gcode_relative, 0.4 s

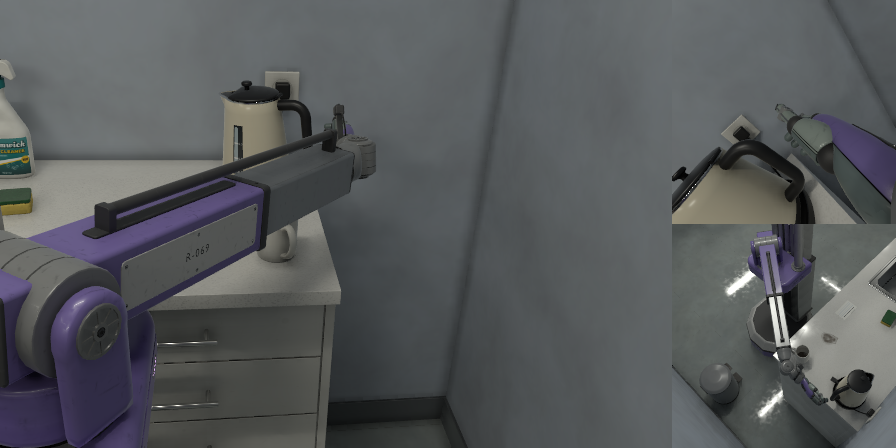R 440 814 1069, -68 70 -20, 73 69 -6, 0, tips 64 96 80, 23 88 109, 5 92 116, -14 87 111, -33 76 96. Camera 237 -609 1585, 16 88 -45, 99 -15 6

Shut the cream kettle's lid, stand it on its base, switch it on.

G91 G1 X-38.1 Y-25.2 Z-22.8 A-15.0 B-19.9 C0.4 S0.0
